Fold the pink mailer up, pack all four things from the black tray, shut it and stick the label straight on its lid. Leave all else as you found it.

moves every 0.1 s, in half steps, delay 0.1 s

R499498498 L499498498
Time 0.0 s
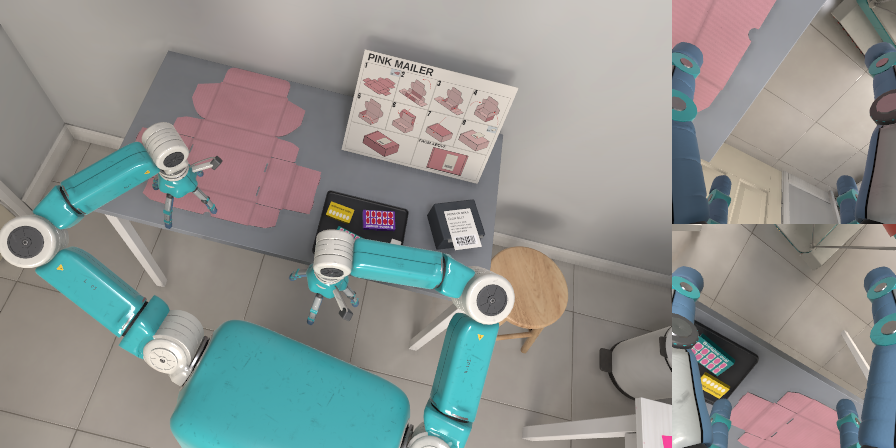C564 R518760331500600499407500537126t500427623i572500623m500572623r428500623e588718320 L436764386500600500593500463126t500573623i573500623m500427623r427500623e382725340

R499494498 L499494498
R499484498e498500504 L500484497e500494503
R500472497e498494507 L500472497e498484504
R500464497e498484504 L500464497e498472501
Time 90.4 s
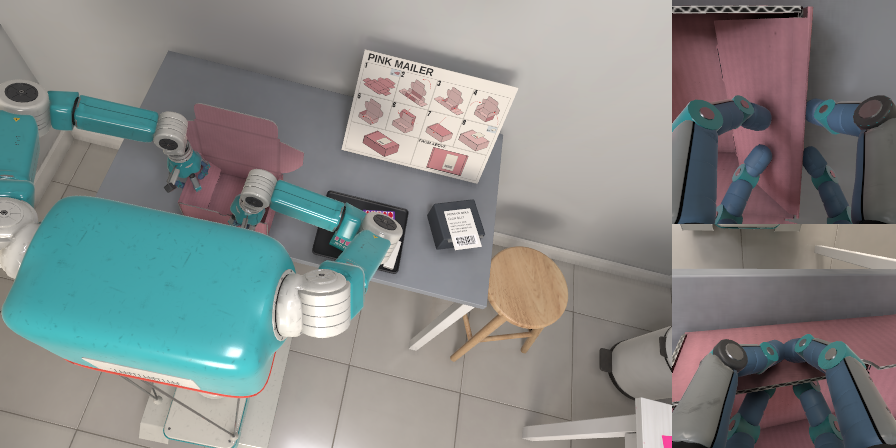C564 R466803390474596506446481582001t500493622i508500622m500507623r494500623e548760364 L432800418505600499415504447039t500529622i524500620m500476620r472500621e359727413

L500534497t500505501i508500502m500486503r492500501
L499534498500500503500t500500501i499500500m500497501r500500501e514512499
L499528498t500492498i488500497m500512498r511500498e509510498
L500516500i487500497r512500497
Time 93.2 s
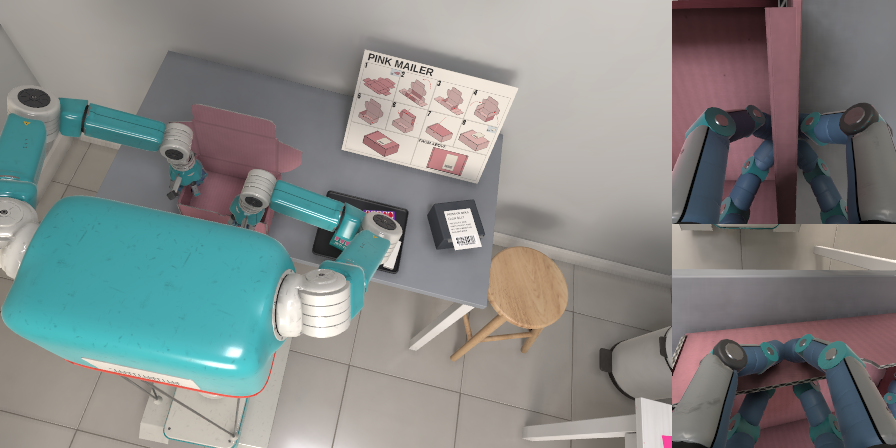C564 R466803390474596505445481581001t500493622i508500622m500507623r493500623e548760364 L429809419500600500416500446012t500514618i511500617m500489617r485500619e362730413

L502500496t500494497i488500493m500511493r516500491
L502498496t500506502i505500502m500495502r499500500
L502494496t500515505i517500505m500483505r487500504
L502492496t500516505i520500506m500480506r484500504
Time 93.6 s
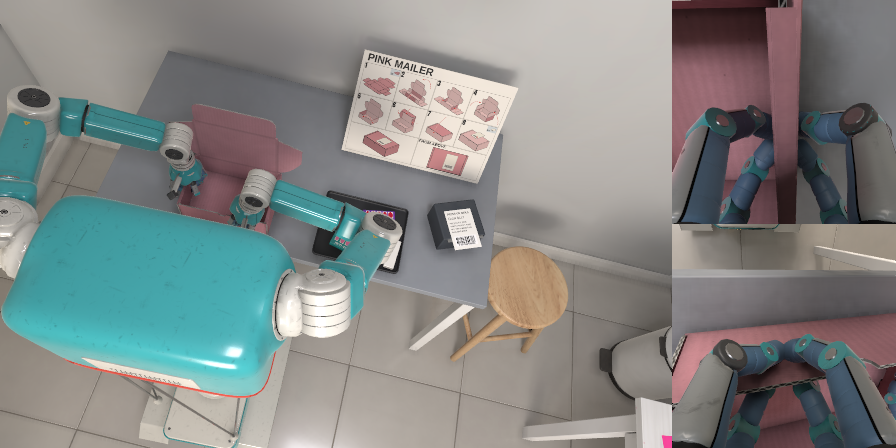C564 R466803390474596505445481581001t500493622i508500622m500507623r493500623e548760364 L429809418500600500415500447021t500519620i515500619m500485619r482500620e362730413

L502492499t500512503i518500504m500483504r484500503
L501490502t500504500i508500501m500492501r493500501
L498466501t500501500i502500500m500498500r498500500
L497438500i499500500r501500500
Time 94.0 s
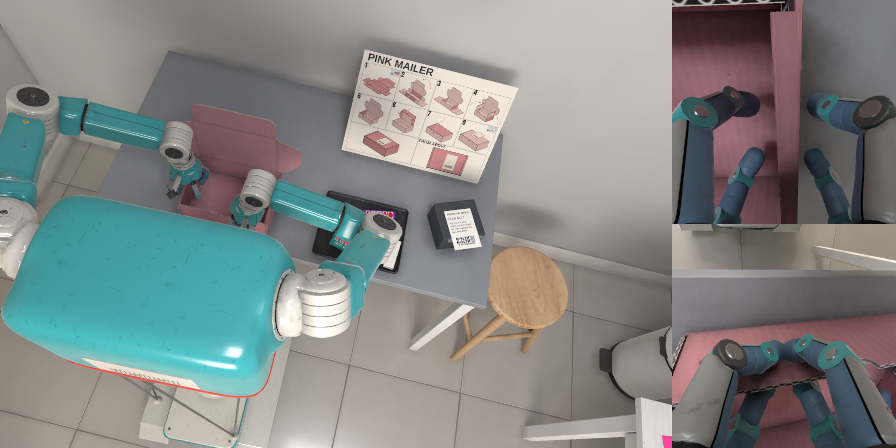C564 R466803390474596505445481581001t500493622i508500622m500507623r493500623e548760364 L429805418500600500415500447047t500530623i531500623m500470623r469500623e362728413

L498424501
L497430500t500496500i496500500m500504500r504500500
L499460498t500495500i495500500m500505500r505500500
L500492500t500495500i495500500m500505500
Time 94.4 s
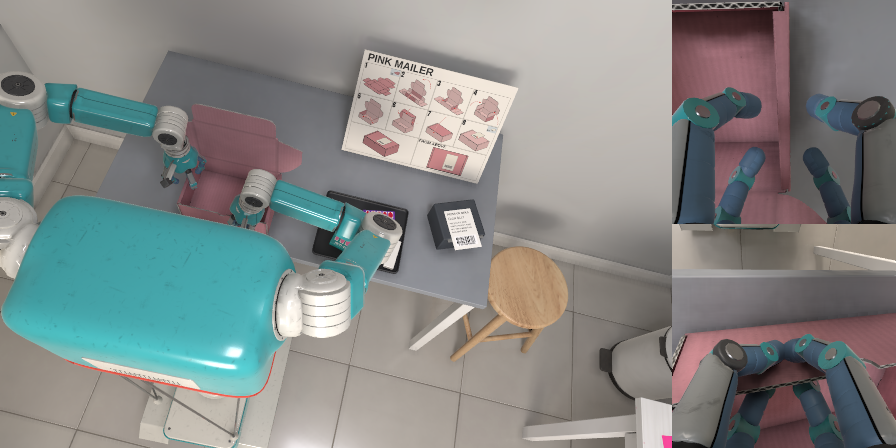C564 R466803390474596505445481581001t500493622i508500622m500507623r493500623e548760364 L429793418500600500415500447044t500528623i529500623m500471623r471500623e359722414

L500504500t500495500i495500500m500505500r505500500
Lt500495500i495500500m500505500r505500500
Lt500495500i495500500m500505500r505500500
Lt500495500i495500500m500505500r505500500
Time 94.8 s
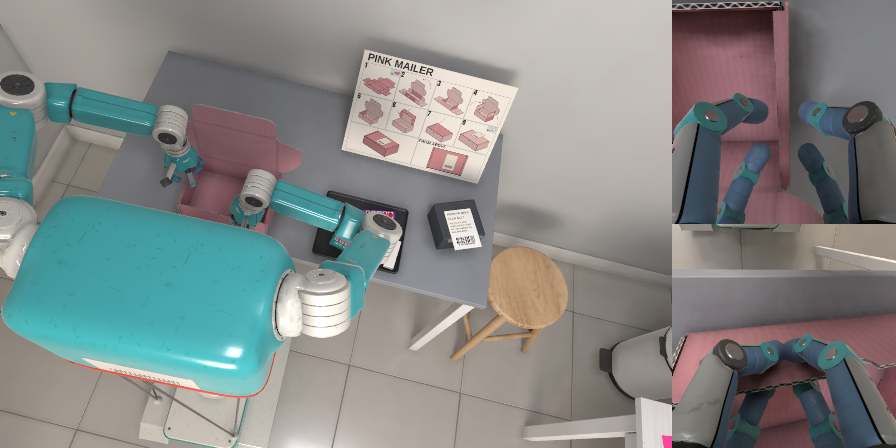C564 R466803390474596505445481581001t500493622i508500622m500507623r493500623e548760364 L428793418500600500415500447032t500522623i523500623m500477623r477500623e359721414

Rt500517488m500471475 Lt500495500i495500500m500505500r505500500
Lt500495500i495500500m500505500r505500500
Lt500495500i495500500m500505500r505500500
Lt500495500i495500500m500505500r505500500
